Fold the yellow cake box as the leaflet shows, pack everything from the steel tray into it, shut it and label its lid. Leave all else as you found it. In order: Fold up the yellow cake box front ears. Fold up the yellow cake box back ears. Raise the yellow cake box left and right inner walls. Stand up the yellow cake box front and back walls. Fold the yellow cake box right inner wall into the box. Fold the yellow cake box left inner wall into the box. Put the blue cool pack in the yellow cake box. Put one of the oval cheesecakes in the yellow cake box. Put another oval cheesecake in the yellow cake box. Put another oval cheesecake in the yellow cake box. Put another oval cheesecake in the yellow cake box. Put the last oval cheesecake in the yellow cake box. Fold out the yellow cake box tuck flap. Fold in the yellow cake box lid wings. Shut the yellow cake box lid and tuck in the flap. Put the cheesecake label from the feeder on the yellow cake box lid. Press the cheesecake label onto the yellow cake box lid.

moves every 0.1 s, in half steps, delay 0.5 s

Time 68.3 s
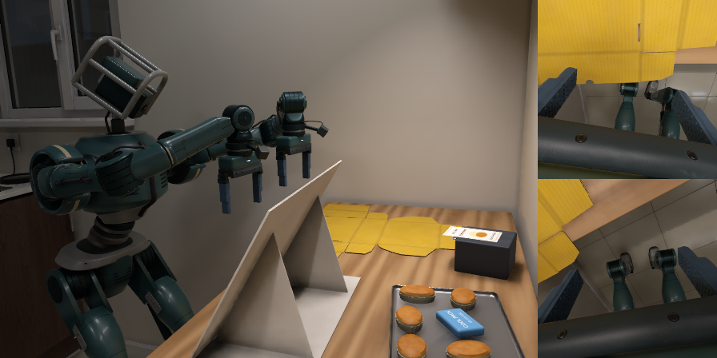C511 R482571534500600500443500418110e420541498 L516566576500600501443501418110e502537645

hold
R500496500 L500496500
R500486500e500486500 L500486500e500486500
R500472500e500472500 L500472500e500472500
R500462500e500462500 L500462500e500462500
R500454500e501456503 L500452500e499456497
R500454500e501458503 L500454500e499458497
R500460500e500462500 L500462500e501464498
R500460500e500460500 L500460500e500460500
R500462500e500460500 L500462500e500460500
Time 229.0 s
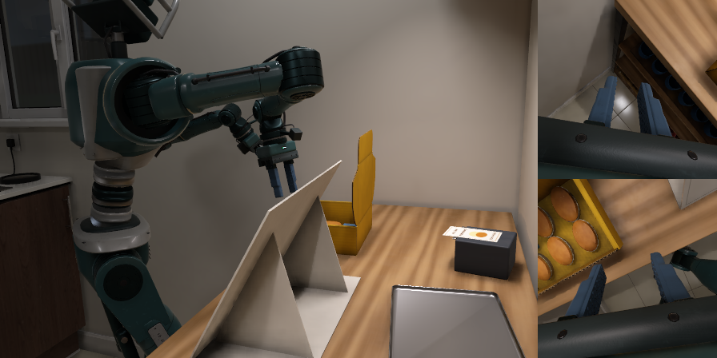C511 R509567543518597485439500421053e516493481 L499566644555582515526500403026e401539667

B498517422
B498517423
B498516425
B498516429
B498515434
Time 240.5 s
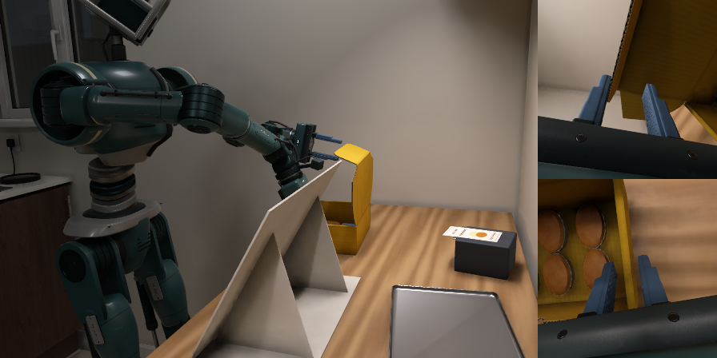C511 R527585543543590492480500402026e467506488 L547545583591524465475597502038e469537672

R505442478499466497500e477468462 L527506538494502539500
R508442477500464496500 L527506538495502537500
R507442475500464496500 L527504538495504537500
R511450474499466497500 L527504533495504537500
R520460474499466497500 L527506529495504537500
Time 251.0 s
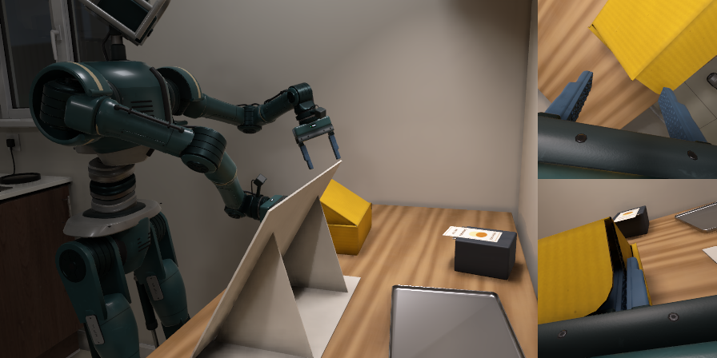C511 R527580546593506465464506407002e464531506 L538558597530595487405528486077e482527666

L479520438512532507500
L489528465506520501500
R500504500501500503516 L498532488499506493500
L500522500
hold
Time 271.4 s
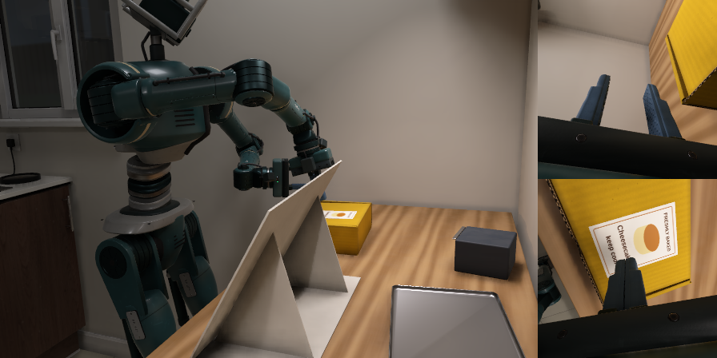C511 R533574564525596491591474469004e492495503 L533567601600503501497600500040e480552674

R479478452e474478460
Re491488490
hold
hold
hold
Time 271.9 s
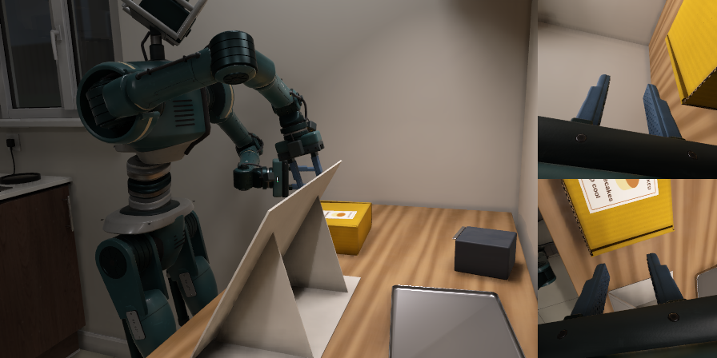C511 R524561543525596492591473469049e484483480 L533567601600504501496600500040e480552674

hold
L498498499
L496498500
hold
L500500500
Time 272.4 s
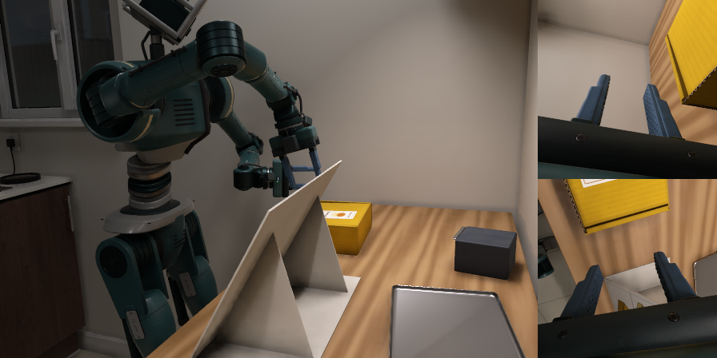C511 R521558537525597492591474469060e480481475 L533567601600504501496600500040e480552674

hold
hold
hold
hold
hold
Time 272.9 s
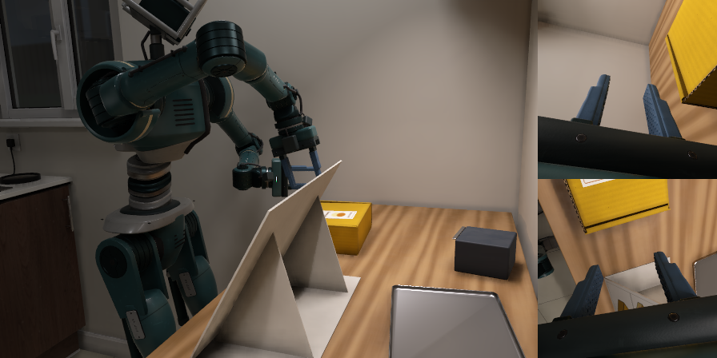C511 R521558537525597492591474469060e480481475 L532567601600504501496600500040e480552674

hold
hold
hold
hold
hold
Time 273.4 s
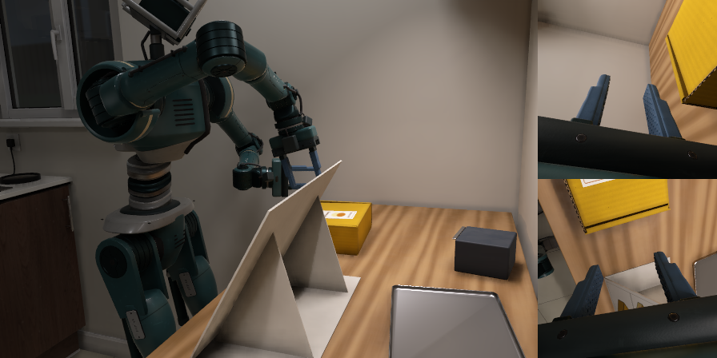C511 R521558537525597492591474469060e480481475 L532567601600504501496600500040e480552674

hold
hold
hold
hold
hold
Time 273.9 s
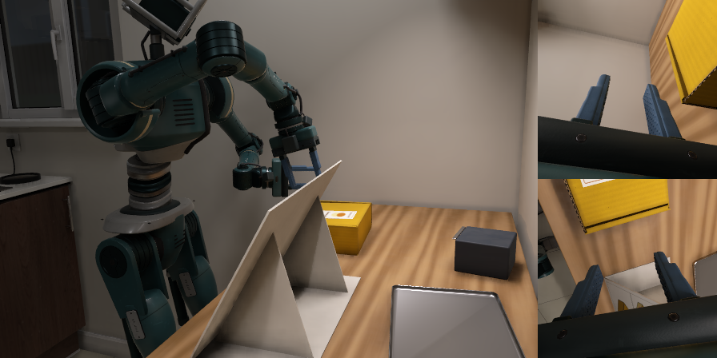C511 R521558537525597492591474469060e480481475 L532567601600504501496600500040e480552674

done
